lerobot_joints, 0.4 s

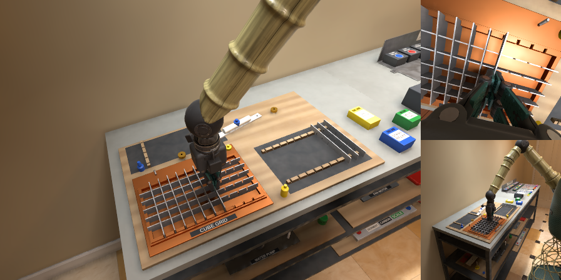R joints 137 3 22 109 -33 -34 64, 694 -60 918, 3 -1 -100, -37 -93 -1, 1. Torso joints 619. Base. Camera 340 217 1490, 57 -47 -68, -69 -71 -9
{"j1.pos": 137.4, "j2.pos": 3.4, "j3.pos": 21.8, "j4.pos": 109.5, "j5.pos": -33.3, "j6.pos": -33.7, "j7.pos": 64.4, "grip.pos": 1, "t1.pos": 619.0, "forward.pos": 0.0, "left.pos": 0.0, "turn_left.pos": 0.0}

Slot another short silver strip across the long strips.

{"j1.pos": 135.8, "j2.pos": 4.3, "j3.pos": 22.2, "j4.pos": 108.6, "j5.pos": -32.8, "j6.pos": -34.6, "j7.pos": 63.5, "grip.pos": 0, "t1.pos": 619.1, "forward.pos": 0.1, "left.pos": 0.0, "turn_left.pos": 0.0}
